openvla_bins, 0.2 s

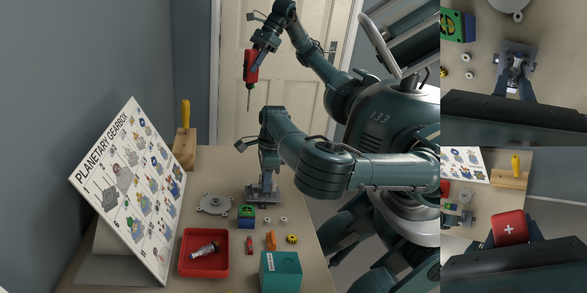R 100 -268 1086, -50 83 24, -35 -45 82, 42. L 129 110 926, -3 88 46, 2 -46 89, 21. Base. Camera 576, 3 -88 -47

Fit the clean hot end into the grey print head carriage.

128 128 128 128 128 128 74 128 131 129 128 128 128 29 128 128 128
